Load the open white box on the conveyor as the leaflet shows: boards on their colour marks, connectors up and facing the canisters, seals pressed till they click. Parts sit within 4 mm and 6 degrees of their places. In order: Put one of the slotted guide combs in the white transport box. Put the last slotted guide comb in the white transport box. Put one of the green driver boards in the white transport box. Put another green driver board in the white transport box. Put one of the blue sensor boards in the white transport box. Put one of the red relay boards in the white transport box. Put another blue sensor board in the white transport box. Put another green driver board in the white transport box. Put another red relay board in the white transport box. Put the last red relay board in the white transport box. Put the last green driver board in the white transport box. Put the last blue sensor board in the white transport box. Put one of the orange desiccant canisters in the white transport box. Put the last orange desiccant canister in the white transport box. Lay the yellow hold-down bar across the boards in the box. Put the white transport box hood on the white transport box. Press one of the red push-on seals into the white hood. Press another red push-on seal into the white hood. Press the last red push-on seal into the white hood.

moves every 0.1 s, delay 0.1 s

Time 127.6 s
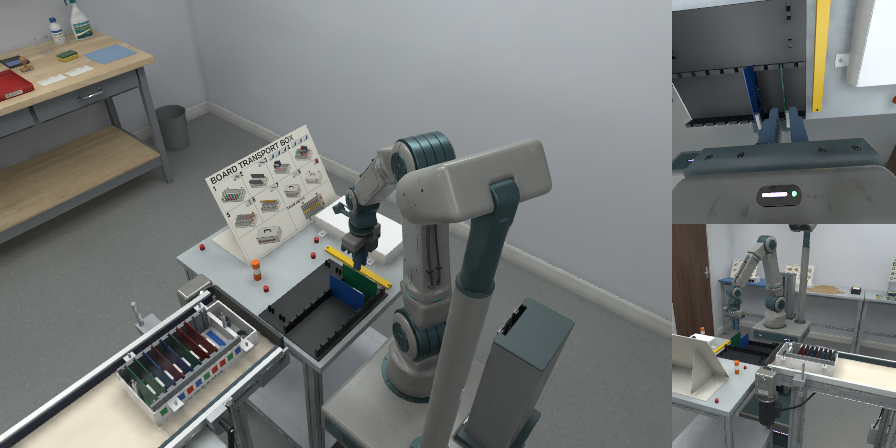C540 R519744491500600500566500575015e541620435

R500500500
hold
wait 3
R499509500
R499518501500500499500
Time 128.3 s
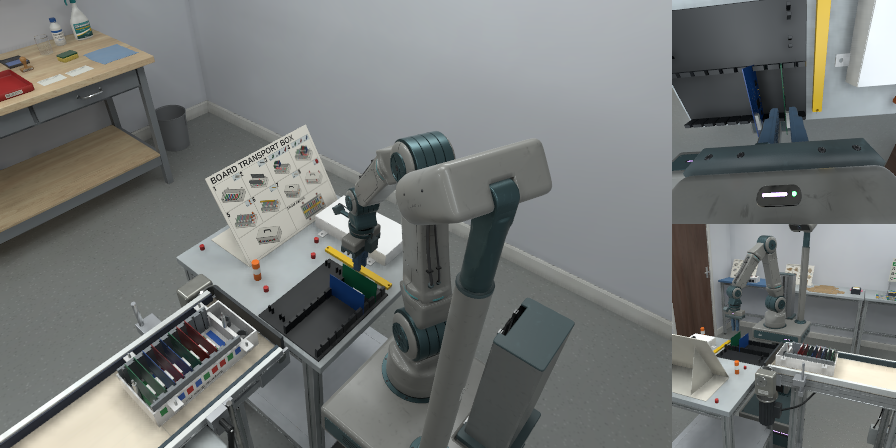C540 R519744491500600500566500575015e541620435

R499520501
R500517500
R501514500
R500513500
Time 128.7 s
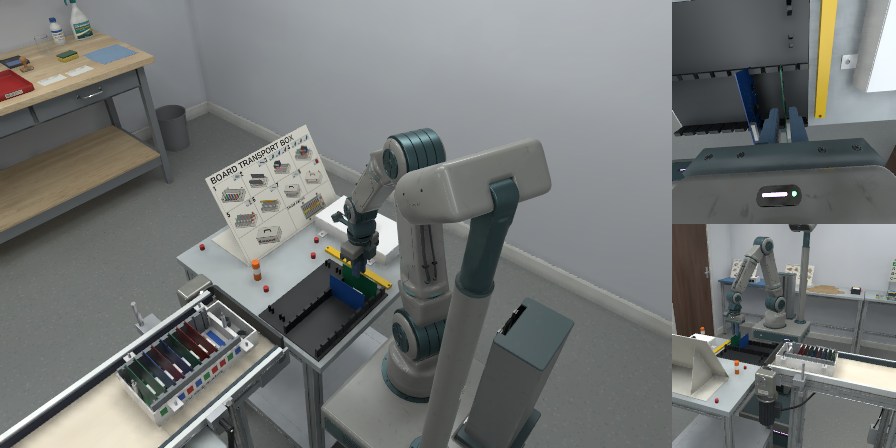C540 R518751491501600500566500575015e538622442

R500508500
hold
hold
R500500500500500500485
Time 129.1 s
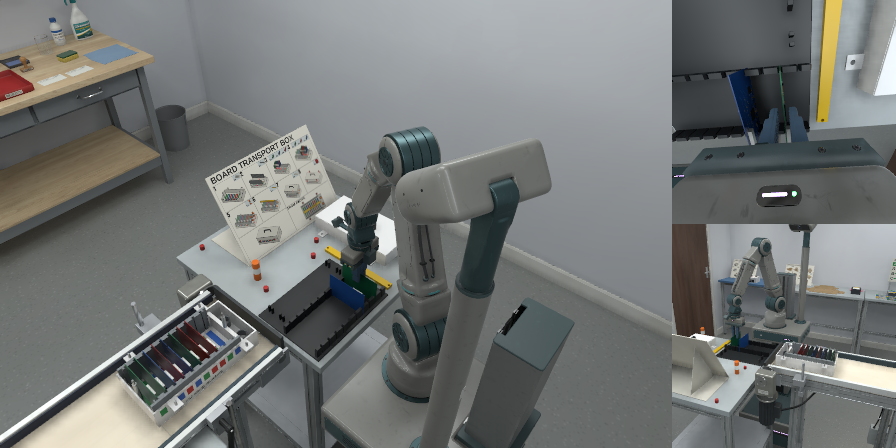C540 R519755491501600500566500575015e536623445

R500500500
hold
hold
hold
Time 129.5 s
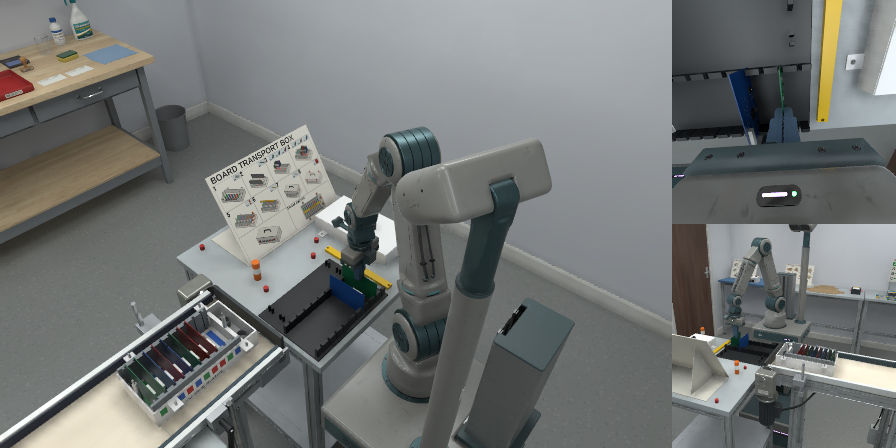C540 R519755491501600500566500575001e536623445

hold
R500488500
R500477500
R500474500500500500500
R500476500
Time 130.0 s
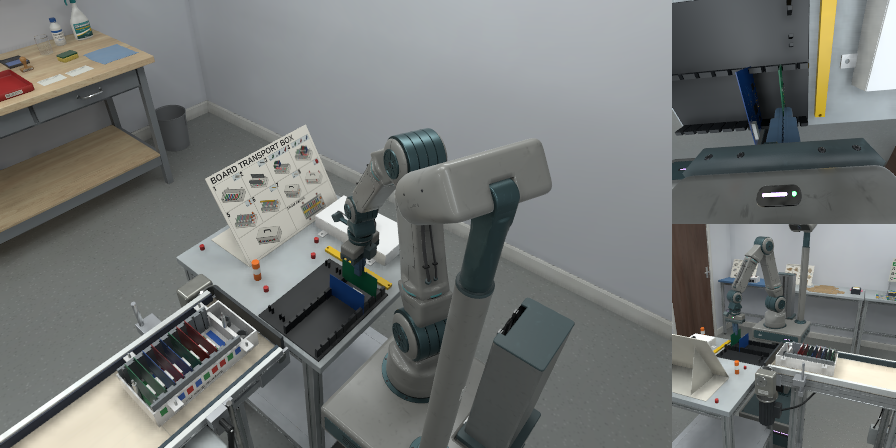C540 R519747491501600500566500575001e539621438

R498473499
R494467496
R483460489
R470456482
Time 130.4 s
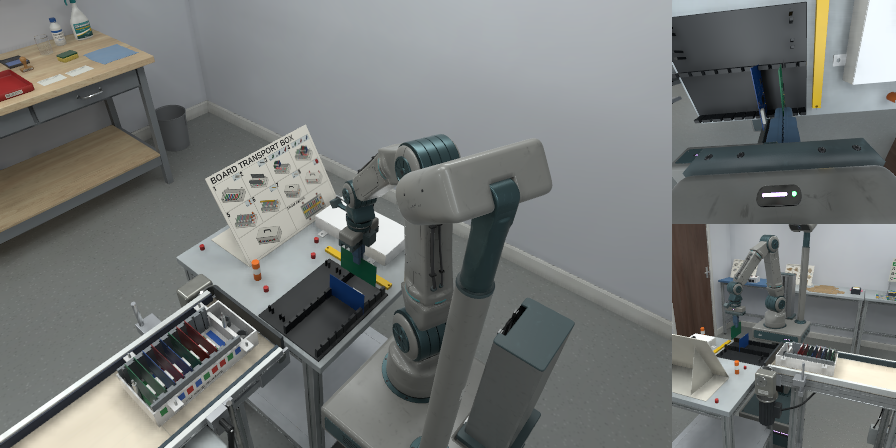C540 R517735490501600500566500575001e542619431

R459461474
R452471469
R447482467
R444488466
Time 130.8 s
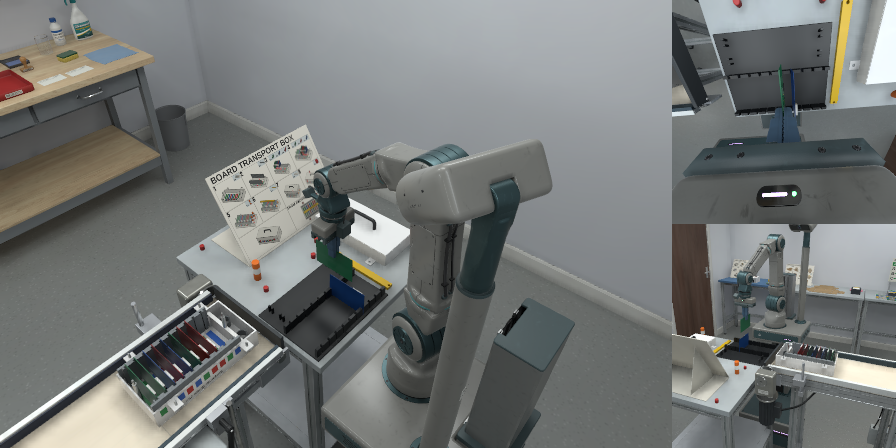C540 R498720478501600500566499575001e546618419

R444492465
R444493465
R444493465
R444493465
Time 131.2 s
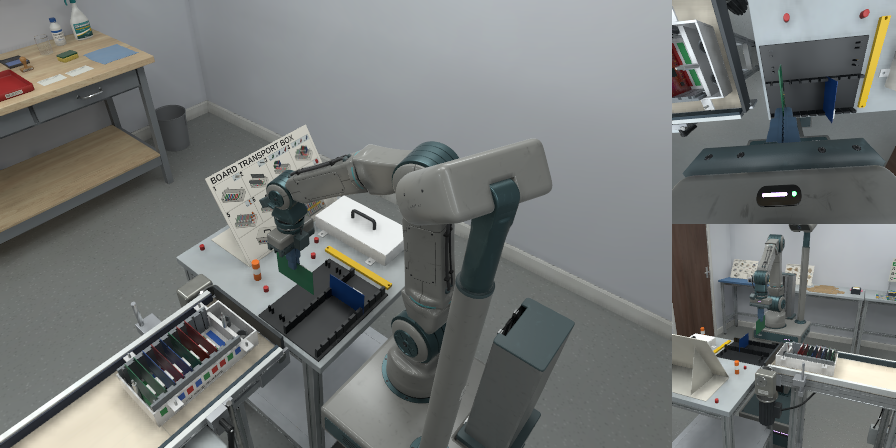C540 R473716464501600500566499575001e541618421

R444493465
R445494465
R446495466e468509517
R448496468
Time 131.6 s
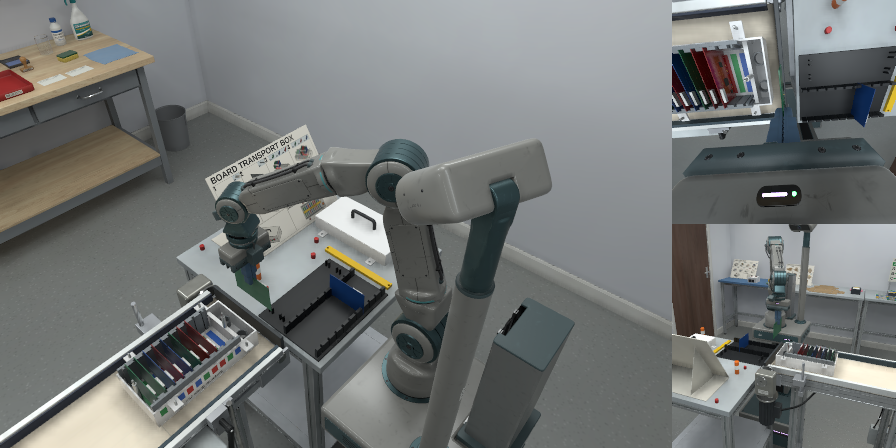C540 R449713448501600500566499575001e529621427

R452499471
R457504473
R469510480
R481515488
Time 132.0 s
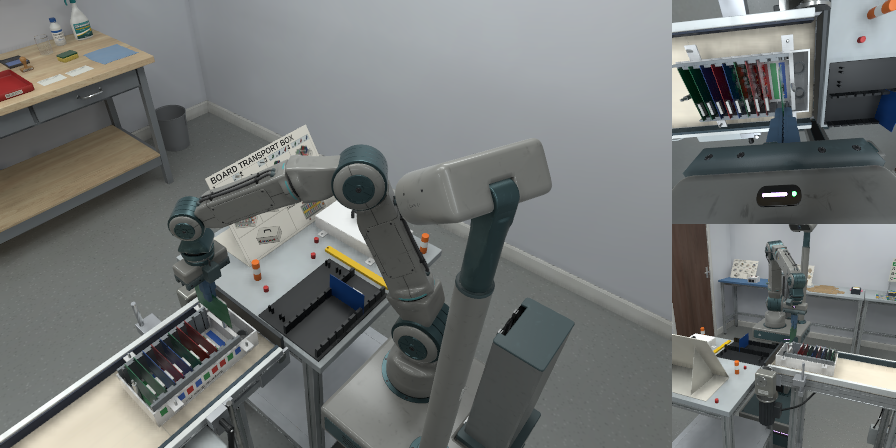C540 R429714436501600500566499575001e513626432

R492516495
R498514499
R500508500
hold
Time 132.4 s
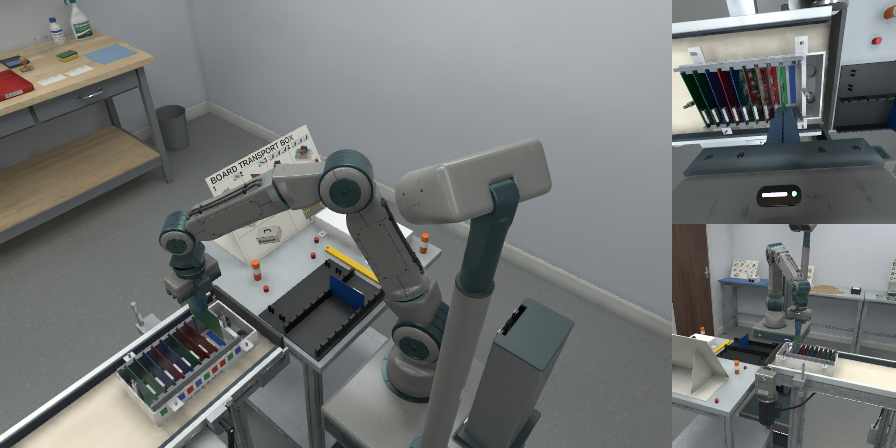C540 R425720434501600500566499575001e507629433

hold
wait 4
R500503500
R500506500
R500507501
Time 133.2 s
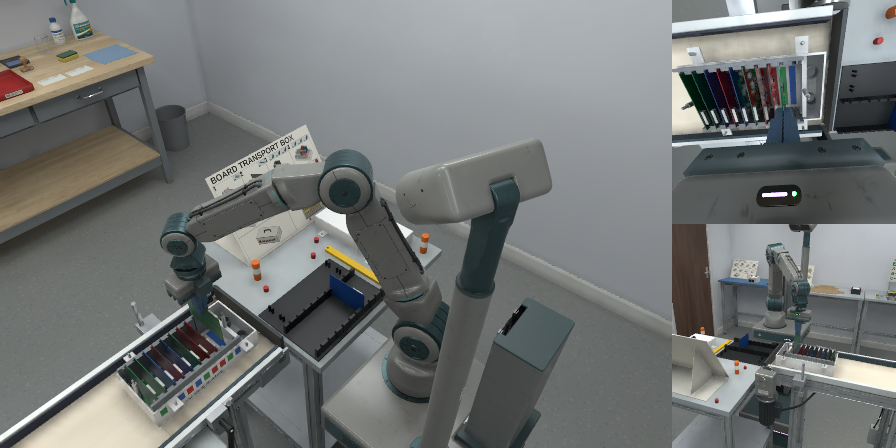C540 R425722434501600500566499575001e507630433

R500507501
R500507500
R500507500
hold
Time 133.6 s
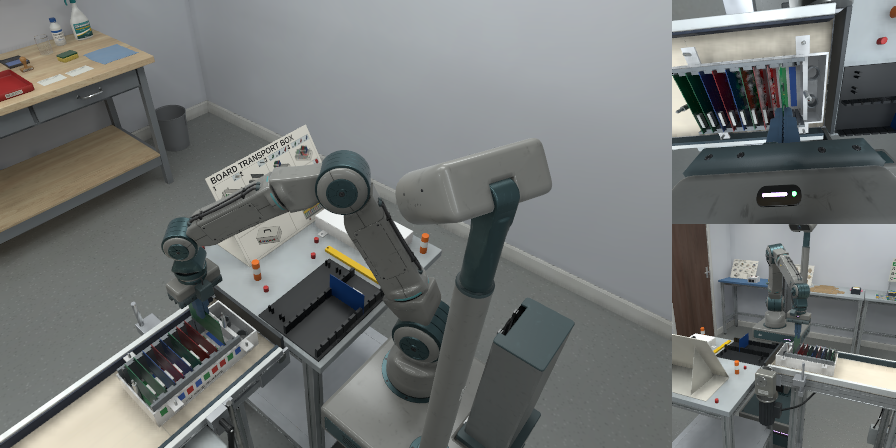C540 R425725434501600500566499575001e506630434

hold
hold
hold
R500508500
R500516500
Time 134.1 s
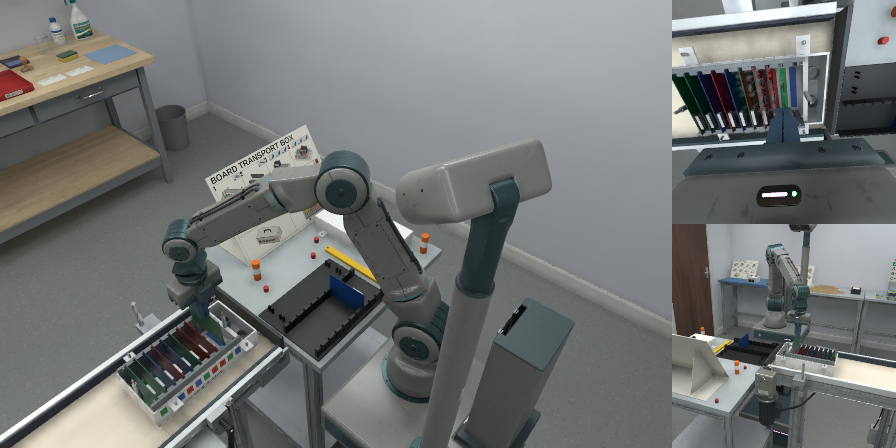C540 R425726434501600500566499575001e505630434

R500522500
R500523500
R500523500
R500520500
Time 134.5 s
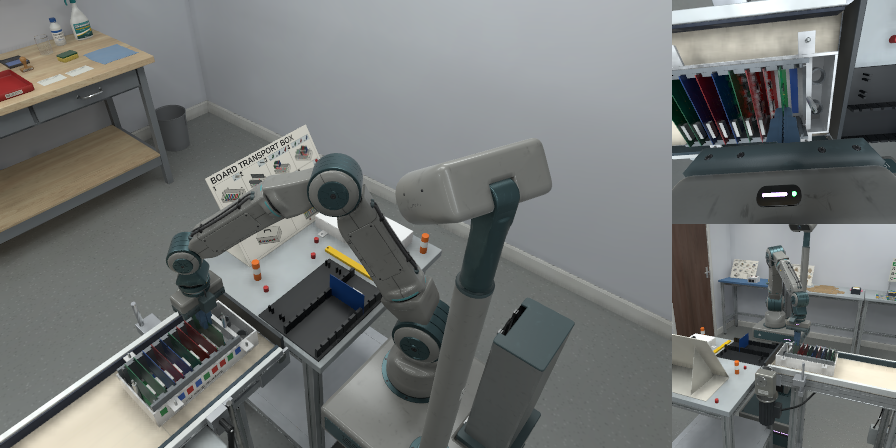C540 R425735434501600500566499575001e502633435

R500516500
R500511500
R500506500
R500502500500500500511
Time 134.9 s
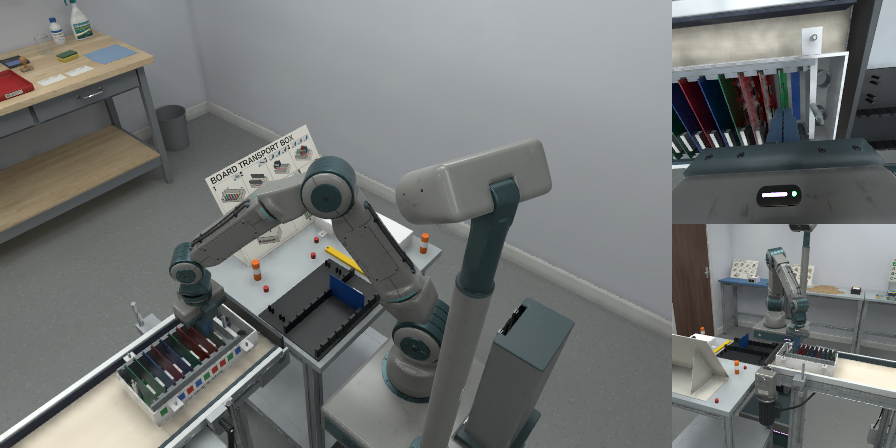C540 R425742434501600500566499575001e499635436

hold
hold
hold
hold
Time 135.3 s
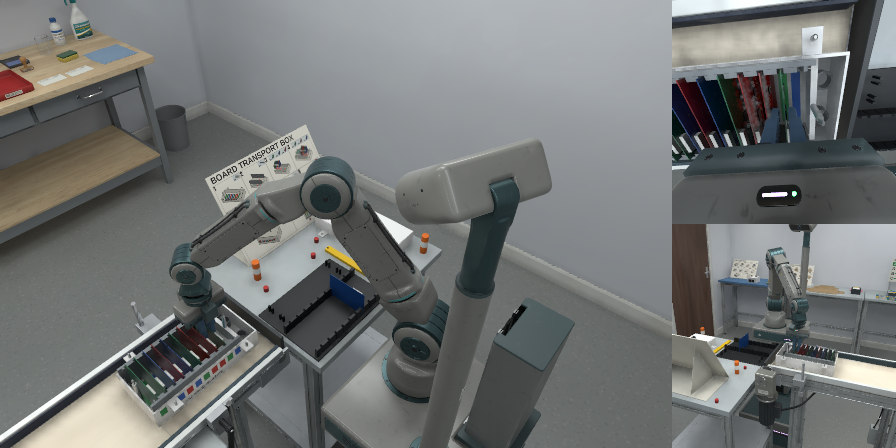C540 R425742434501600500566499575012e499635436

hold
R501490500
R501481500
R501478501
R504479502
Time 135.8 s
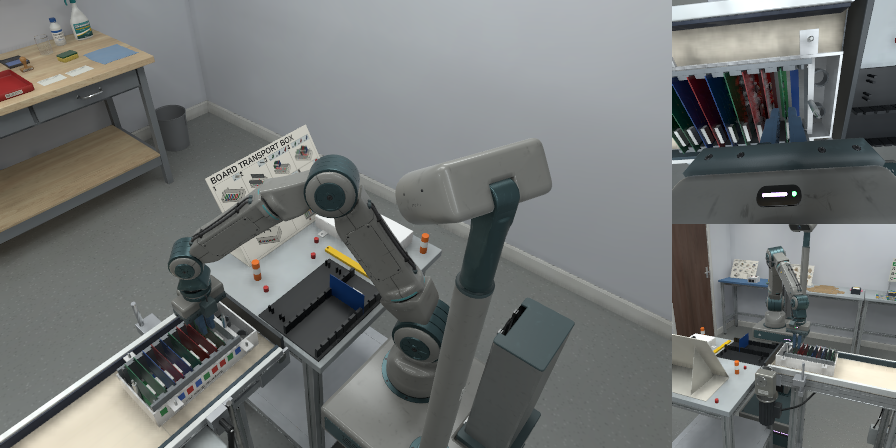C540 R425735434501600500566499575012e502633435

R514475509
R527470517
R541477525
R550489531500500500503
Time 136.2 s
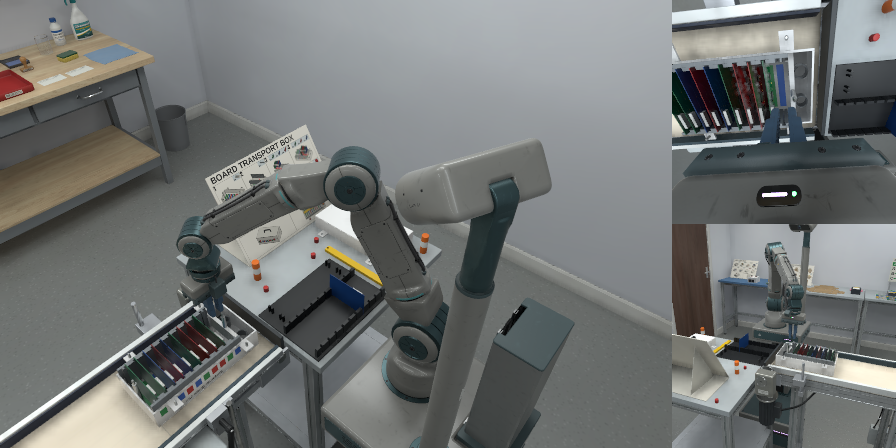C540 R434725439500600500566500575012e510628434

R554500534
R555506535
R555509534
R554510534
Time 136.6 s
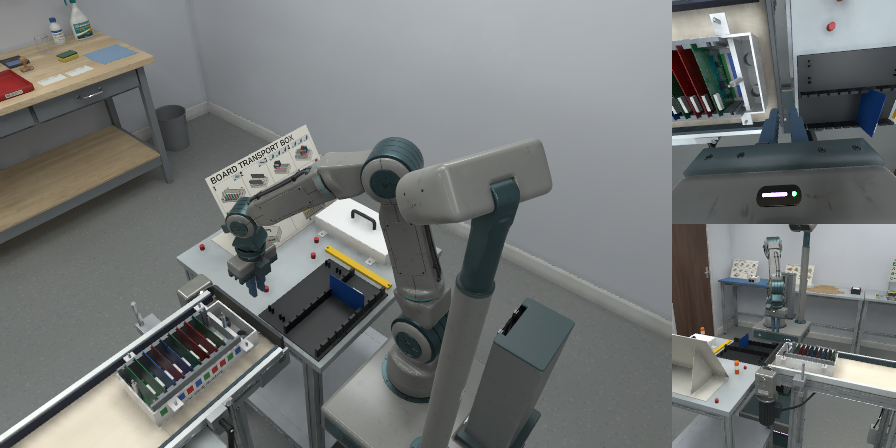C540 R457726454500600500566500575015e527621430

R554510534
R554510534
R553511533
R550512532
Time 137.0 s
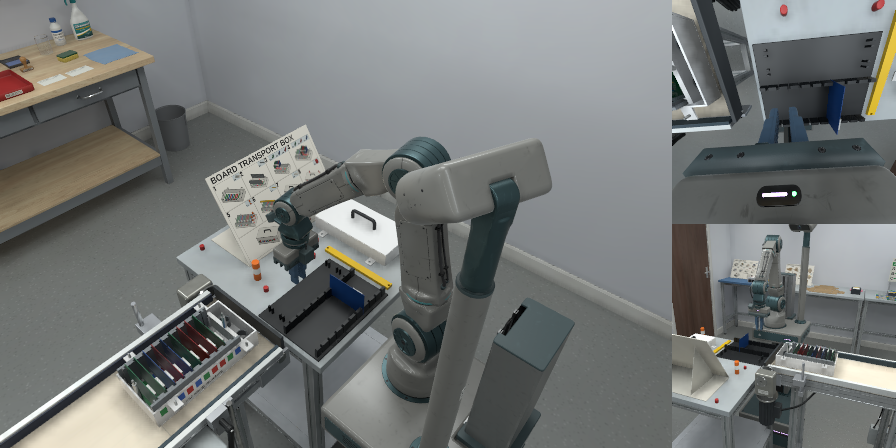C540 R481730468500600500566500575015e537619426

R546513530501500500500
R543515527
R535518522
R525520516
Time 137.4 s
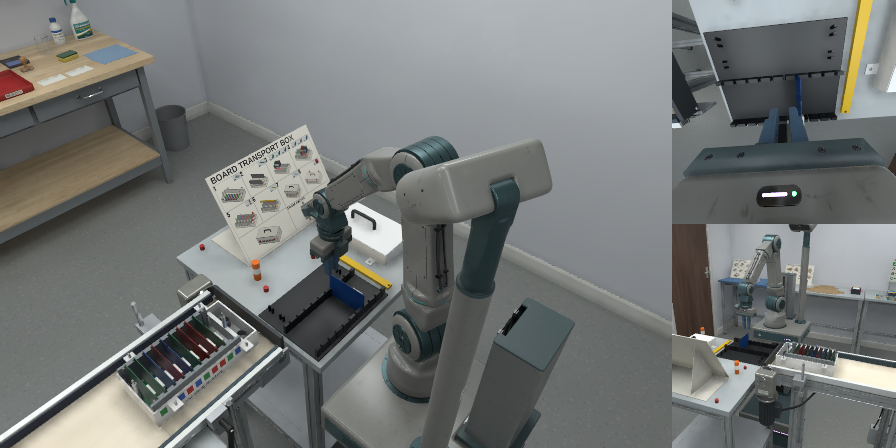C540 R501736480500600500566500575015e541619427

R513518509
R505514503
R501508500
hold
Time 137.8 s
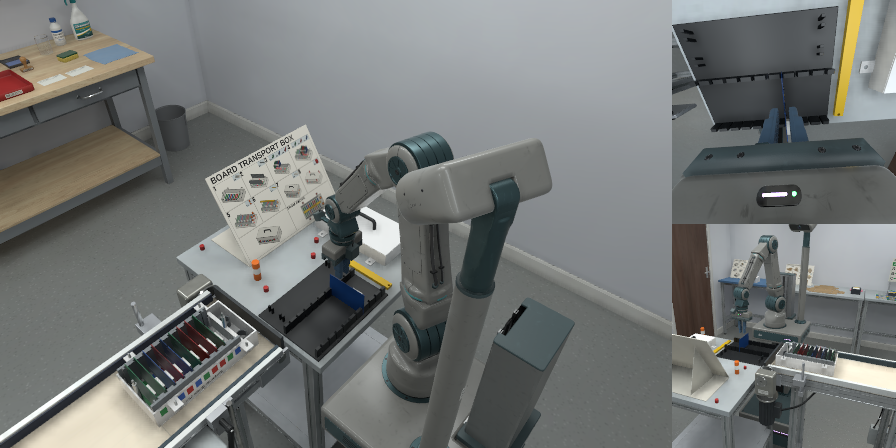C540 R506744483500600500566500575015e539620433

hold
hold
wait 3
R499509501
R499517501
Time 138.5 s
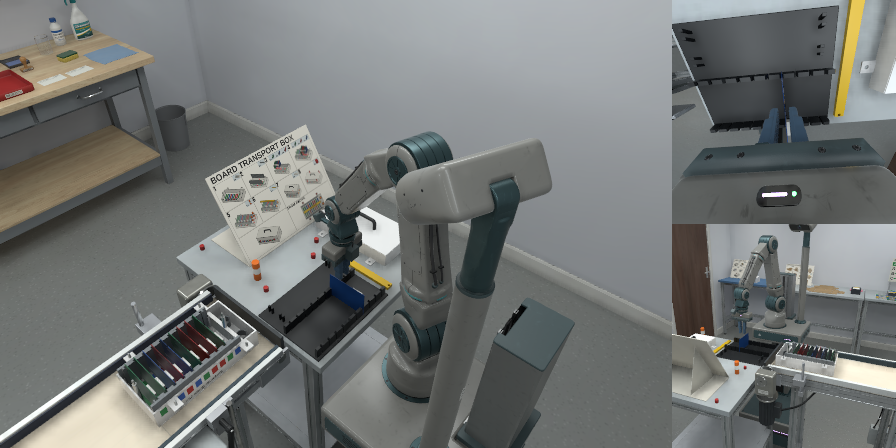C540 R506744484500600500566500575015e538620435

R499519500
R500517500
R500515499
R500513500
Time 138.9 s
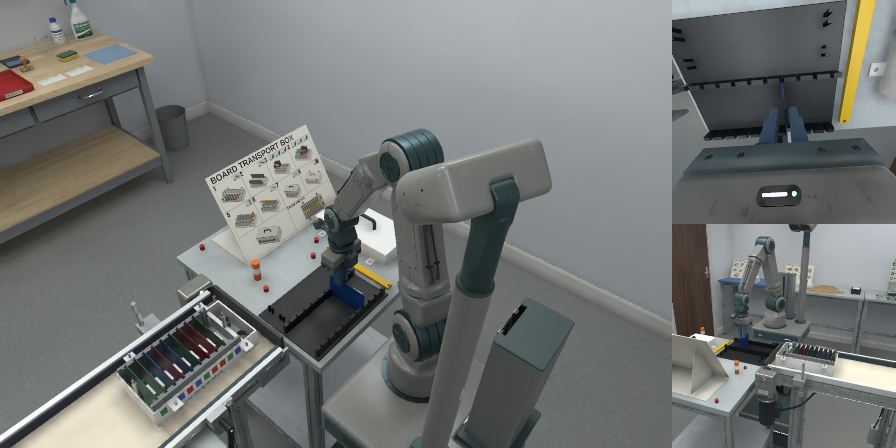C540 R506751484500600500566500575015e536622440

R500508500
hold
hold
R500500500499500500485
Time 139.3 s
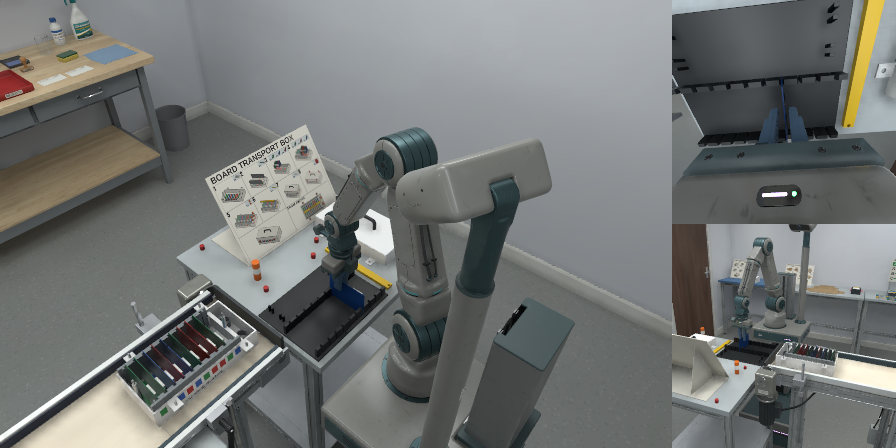C540 R506755484500600500566500575015e534623443

hold
hold
hold
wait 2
R500488500
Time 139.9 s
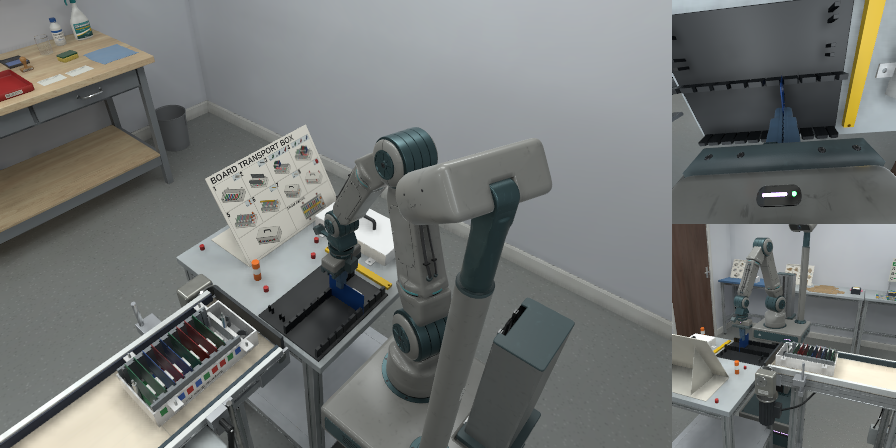C540 R506755484500600499566501575001e534623443

R500477500
R500474500
R500476499
R498473499
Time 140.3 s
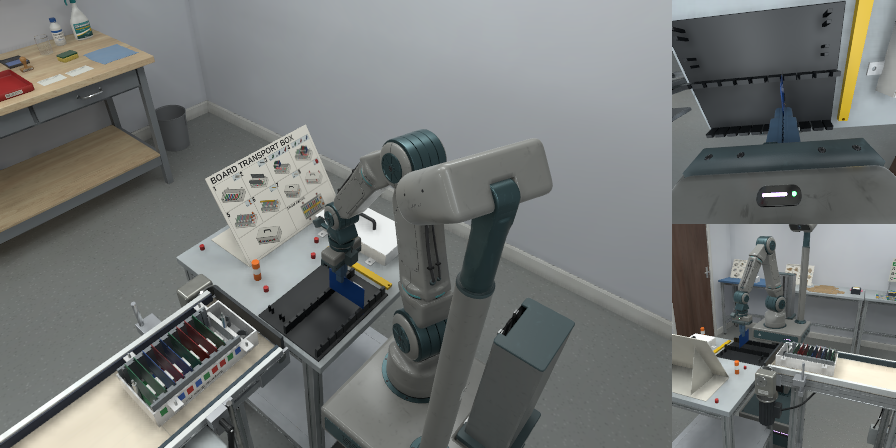C540 R506747484500600499566500575001e537621437

R494467497
R483459491
R471454484
R460458477
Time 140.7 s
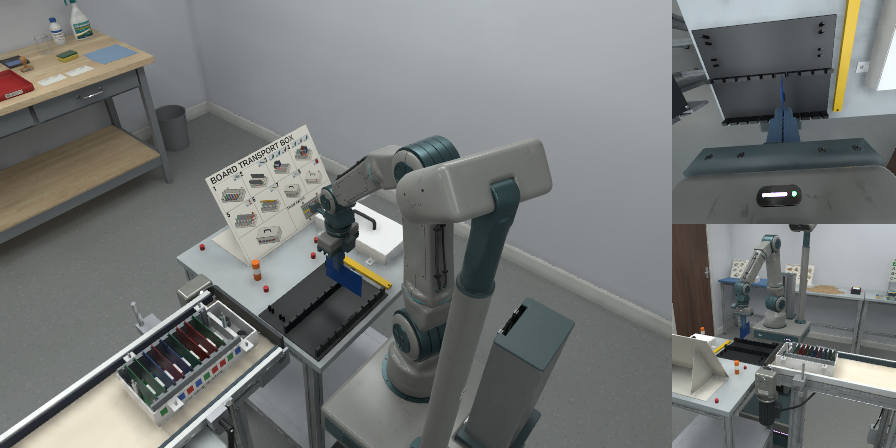C540 R502733482500600499566500575001e542619426

R452467473
R446477472
R444484470
R443487469500500500500
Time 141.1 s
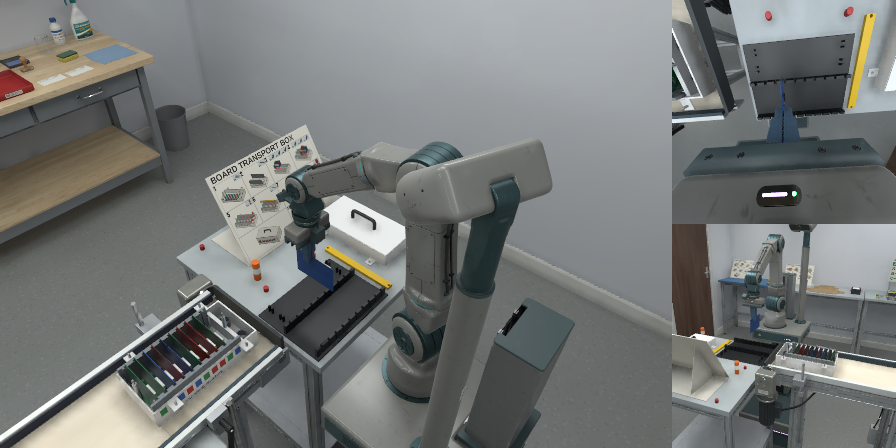C540 R482718471501600500566500575001e542618421

R443487469
R443488469
R444489470
R446492471e468510519
